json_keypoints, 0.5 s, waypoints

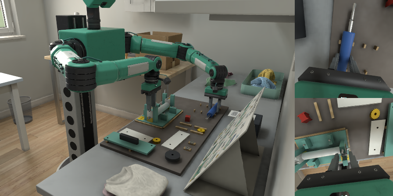R 482 -98 109, 0 0 -100, -1 -100 0, 32. L 713 192 35, 0 1 -100, -100 1 0, 31. Base. Camera 998 -1008 546, -48 80 -36, 86 51 1
{"right": {"points": [481.3, -98.0, 228.8, 482.0, -72.2, 108.7, 481.5, -124.4, 108.8]}, "left": {"points": [712.8, 191.8, 155.5, 687.4, 192.7, 35.4, 738.6, 192.2, 35.5]}, "base": [0.0, 0.0, 0.000]}

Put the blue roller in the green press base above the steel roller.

{"right": {"points": [506.9, -123.6, 296.8, 514.8, -99.3, 176.6, 498.0, -148.8, 176.9]}, "left": {"points": [669.7, 154.7, 252.4, 649.6, 155.5, 132.3, 691.0, 155.1, 132.5]}, "base": [0.1, 0.1, 0.000]}
